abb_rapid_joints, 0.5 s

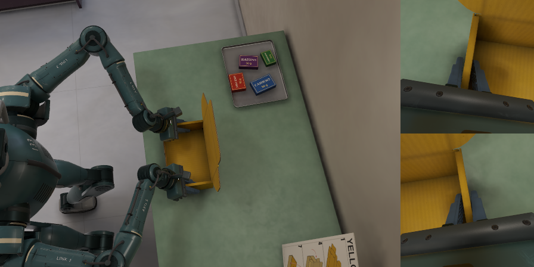R joints 94 17 -104 92 53 -73 78, 585 -39 828, 64 -6 -77, 8 -99 14, 16. L joints 105 37 -118 106 54 -68 81, 567 189 829, 62 16 -77, 5 -98 -17, 18. Torso joints 261. Base. Camera 603 -390 2215, 1 37 -93, 100 -7 -2
T_ROB_R: MoveAbsJ [94.4,17.1,-104.4,91.8,52.8,-73.0,77.5], vmax, fine, tool0;
T_ROB_R: g_MoveTo 16.0;
T_ROB_L: MoveAbsJ [104.8,36.9,-117.7,106.0,53.9,-67.7,81.2], vmax, fine, tool0;
T_ROB_L: g_MoveTo 17.5;
Set_torso [260.9];
Set_base [0.0,0.0,0.0];

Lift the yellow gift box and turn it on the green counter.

T_ROB_R: MoveAbsJ [93.4,16.4,-105.3,90.6,51.5,-73.4,77.2], vmax, fine, tool0;
T_ROB_R: g_MoveTo 9.7;
T_ROB_L: MoveAbsJ [104.1,36.6,-117.7,106.0,52.0,-68.9,81.9], vmax, fine, tool0;
T_ROB_L: g_MoveTo 13.2;
Set_torso [319.5];
Set_base [0.1,0.0,0.0];
